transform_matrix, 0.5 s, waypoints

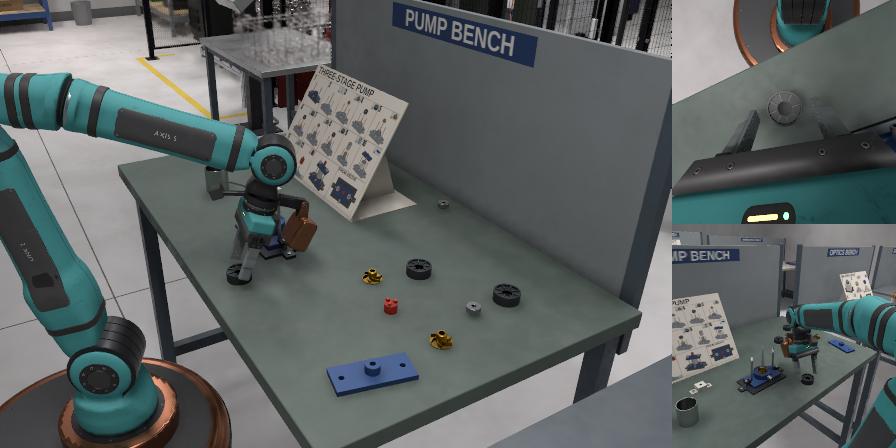R 309 -173 35, -33 9 -94, 27 96 0, 72. Camera -152 -1163 694, 51 72 -47, 82 -57 0
matrix: -0.905 0.267 -0.333 0.309 0.250 0.964 0.092 -0.173 0.345 0.000 -0.939 0.035; gripper: 0.072

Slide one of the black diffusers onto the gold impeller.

matrix: -0.906 0.262 -0.332 0.309 0.246 0.965 0.090 -0.173 0.344 -0.001 -0.939 0.023
